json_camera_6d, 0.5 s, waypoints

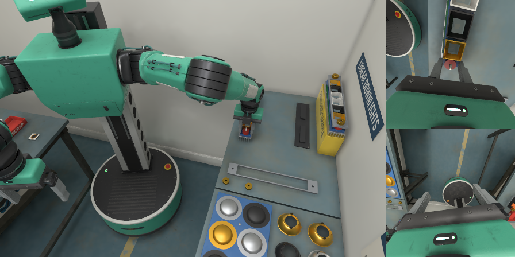R -369 164 592, 6 69 72, -100 6 2, 110. L 229 7 1065, 6 69 72, 95 19 -26, 39. Base. Camera 1633, -6 -69 -72
{"right": {"position": [-0.369, 0.164, 0.592], "rotation": [0.030, 0.723, -0.691, -0.998, 0.061, 0.021], "gripper": 0.110}, "left": {"position": [0.229, 0.007, 1.065], "rotation": [0.316, -0.694, 0.647, 0.947, 0.190, -0.259], "gripper": 0.039}, "base": [0.000, 0.000, 0.000]}

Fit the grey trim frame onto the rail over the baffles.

{"right": {"position": [-0.369, 0.164, 0.592], "rotation": [0.030, 0.722, -0.691, -0.998, 0.062, 0.021], "gripper": 0.110}, "left": {"position": [0.239, 0.010, 1.012], "rotation": [0.585, -0.604, 0.541, 0.809, 0.386, -0.444], "gripper": 0.065}, "base": [0.000, 0.000, -0.001]}
